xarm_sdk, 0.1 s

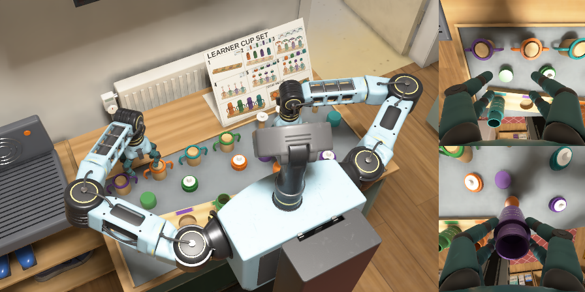R 358 -210 206, 0 -2 -100, -17 -99 2, 39, tips 19 -27 130, 19 28 131, -19 28 131, -19 -27 131. L 511 230 176, -1 -1 -100, -3 -100 1, 60, tips 19 38 131, 19 -38 131, -19 -38 131, -19 38 131. Base. Camera -357 349 1403, 54 -24 -81, -45 -89 -3
right.set_servo_cartesian([358.4, -210.0, 206.3, 179.1, -0.3, -9.9])
right.set_gripper_position(298)
right.move_thumb(18.8, -27.1, 130.1)
right.move_index(18.6, 28.2, 130.9)
right.move_middle(-18.6, 27.9, 130.7)
right.move_ring(-18.6, -27.1, 130.7)
left.set_servo_cartesian([510.9, 230.3, 176.2, 179.3, 0.4, -1.6])
left.set_gripper_position(457)
left.move_thumb(18.9, 38.0, 130.7)
left.move_index(18.6, -38.2, 130.9)
left.move_middle(-18.6, -38.3, 130.8)
left.move_ring(-18.6, 38.1, 130.9)
base.move(0.0, 0.0, 0.0)

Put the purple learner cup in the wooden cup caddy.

right.set_servo_cartesian([351.6, -141.3, 217.8, 179.7, 0.0, -9.8])
right.set_gripper_position(187)
right.move_thumb(18.2, -13.0, 125.9)
right.move_index(18.6, 4.8, 123.3)
right.move_middle(-18.6, 4.5, 123.1)
right.move_ring(-18.6, -4.9, 123.3)
left.set_servo_cartesian([520.5, 238.1, 175.7, 179.9, 0.0, -0.8])
left.set_gripper_position(454)
left.move_thumb(18.9, 37.8, 130.7)
left.move_index(18.6, -38.6, 130.9)
left.move_middle(-18.6, -38.4, 130.8)
left.move_ring(-18.6, 38.7, 130.8)
base.move(0.0, -0.2, 0.0)
